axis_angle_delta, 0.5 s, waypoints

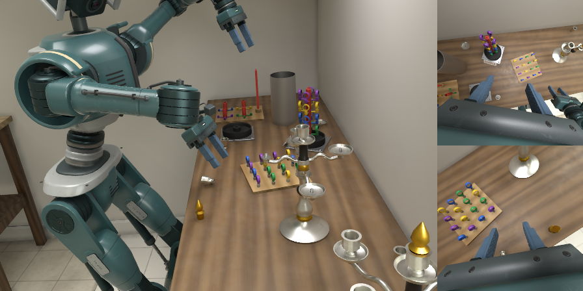R 374 -22 925, 52 -12 -84, -24 -97 -1, 52. L 437 263 1184, 41 -11 -91, -25 -97 0, 68. Base. Camera 600 -1040 1439, -20 89 -41, 98 17 -10

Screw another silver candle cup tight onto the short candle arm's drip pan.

right position: 0.0 -0.1 0.0; rotation: 0.89 -0.44 -0.09 0.1
left position: 0.0 -0.1 0.0; rotation: 0.97 -0.17 -0.14 0.1
base: -6.2 1.3 7.7
